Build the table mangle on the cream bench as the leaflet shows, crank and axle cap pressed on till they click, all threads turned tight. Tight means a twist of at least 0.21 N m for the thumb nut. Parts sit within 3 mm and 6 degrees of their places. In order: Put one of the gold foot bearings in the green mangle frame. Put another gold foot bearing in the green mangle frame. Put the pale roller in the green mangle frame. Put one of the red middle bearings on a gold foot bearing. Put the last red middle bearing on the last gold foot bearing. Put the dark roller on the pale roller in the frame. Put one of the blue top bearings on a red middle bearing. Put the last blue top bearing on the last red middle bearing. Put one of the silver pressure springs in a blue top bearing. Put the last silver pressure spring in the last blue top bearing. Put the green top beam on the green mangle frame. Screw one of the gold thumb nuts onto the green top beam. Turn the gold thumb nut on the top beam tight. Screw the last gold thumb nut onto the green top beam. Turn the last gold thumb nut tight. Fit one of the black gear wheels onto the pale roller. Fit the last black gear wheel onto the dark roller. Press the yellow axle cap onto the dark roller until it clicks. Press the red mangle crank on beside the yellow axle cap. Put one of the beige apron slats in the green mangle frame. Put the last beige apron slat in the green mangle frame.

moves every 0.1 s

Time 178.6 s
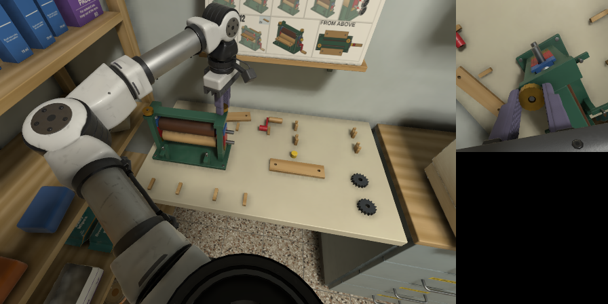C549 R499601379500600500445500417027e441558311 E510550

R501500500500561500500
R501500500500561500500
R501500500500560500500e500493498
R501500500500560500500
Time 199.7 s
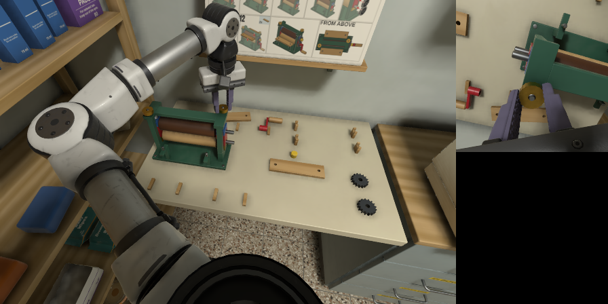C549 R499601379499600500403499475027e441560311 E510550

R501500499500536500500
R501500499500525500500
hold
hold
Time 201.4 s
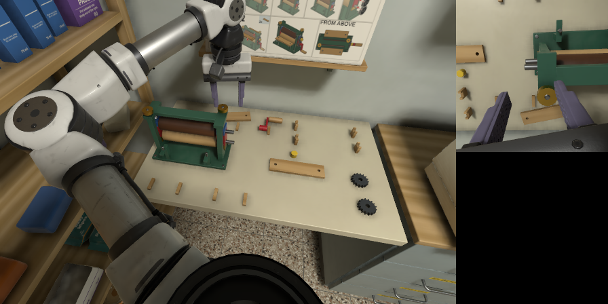C549 R504590370504600498400504498054e440553308 E510550

R542493465495482494500
R549509474494482493500e508499508
R553522481493482493500e513505515
R554527485492482493500
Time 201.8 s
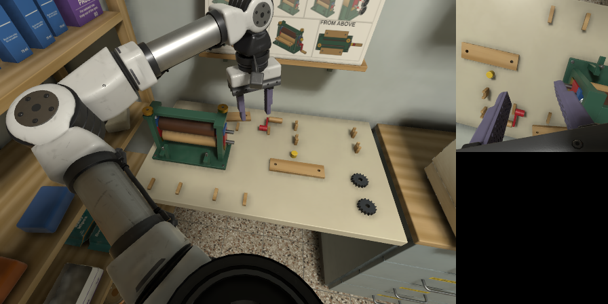C549 R522592359513599493404511473054e443552310 E510550

R554529487492482493500
R554530487493482494500
R554530487493482494500
R554529487493482494500
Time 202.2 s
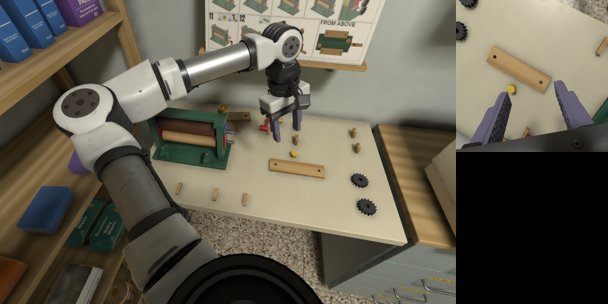C549 R544604353523596488415514448054e450557319 E510550

R554528489493482493500
R554529490493482494500
R554530492492482494500
R554531494491483494500
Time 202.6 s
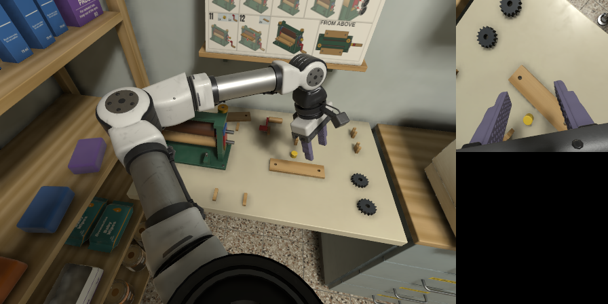C549 R566616349534593485432513428054e460564326 E510550

R553531496491483494500
R553531498490483495500
R553531500490483495500
R553532501489483495500
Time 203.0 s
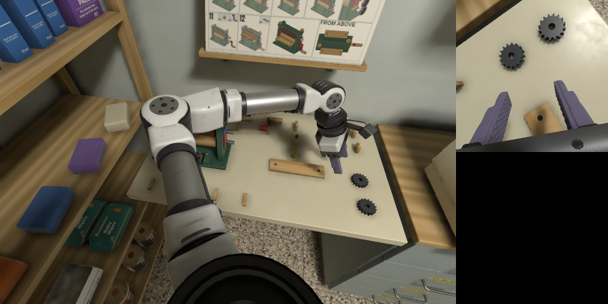C549 R587628348545588481452506413054e474573333 E510550

R546530501491486495500
R534525500494490497500
R520517500498495498500
R509508500
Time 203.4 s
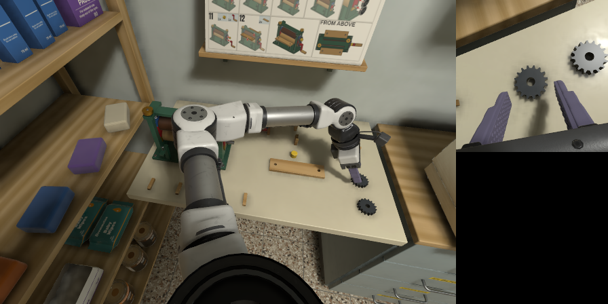C549 R602638347551584480465499406054e484580336 E510550

hold
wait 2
R499500500
R500501500
R505508498
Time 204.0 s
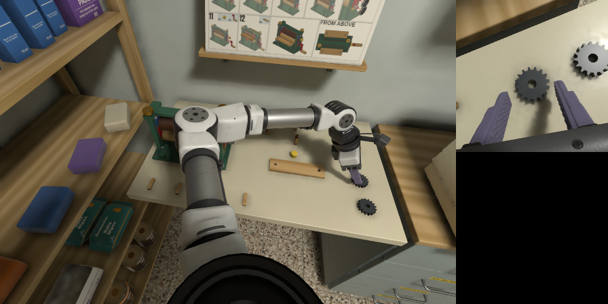C549 R602639347552583481466499406054e484581336 E510550

R510515497
R511518496
R510515497
R506509498
